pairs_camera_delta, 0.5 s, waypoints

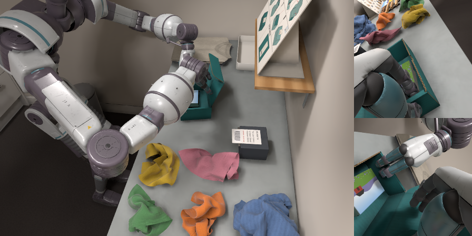R 141 -154 1236, 53 48 70, -14 -76 63, 63, tips 22 16 153, 30 99 155, 6 99 154. L 44 -182 1393, 7 70 71, -1 -71 70, 3, tips 22 -44 153, 30 -68 154, 6 -69 154. Base. Camera 1728, -7 -70 -71

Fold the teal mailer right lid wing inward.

R: position x=-57 y=+22 z=-30 rotation rx=-1.6 ry=+10.7 rz=-7.2 grip=-2 thumb thumb_x=-1 thumb_y=+2 thumb_z=+0 index index_x=+0 index_y=+0 index_z=+0 middle middle_x=+0 middle_y=+0 middle_z=+1 | L: position x=+0 y=+5 z=+6 rotation rx=+0.1 ry=+0.0 rz=+0.3 grip=-3 thumb thumb_x=+2 thumb_y=-26 thumb_z=-10 index index_x=-1 index_y=+17 index_z=-7 middle middle_x=+1 middle_y=+7 middle_z=-3 | base forward=-1 left=+1 turn_left=+0.0
